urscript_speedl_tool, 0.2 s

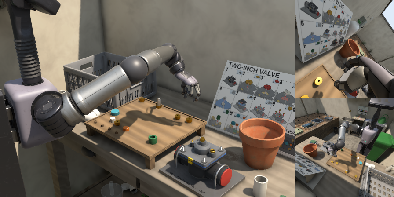R 147 588 1261, 0 100 0, 78 0 -63, 34, tips 12 16 104, 20 63 105, 5 63 105, -8 34 55. Base. Camera 768, -2 42 91, 100 4 0

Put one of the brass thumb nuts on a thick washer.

speedl(in_tool([0.026, -0.021, 0.106, -0.01, -0.01, -0.01]), a=5)
rq_move(146)
set_thumb([0.000, 0.000, 0.000])
set_index([0.000, 0.000, 0.000])
set_middle([0.000, 0.000, 0.000])
set_ring([0.000, 0.000, 0.000])
set_base([0.000, 0.000, 0.00])
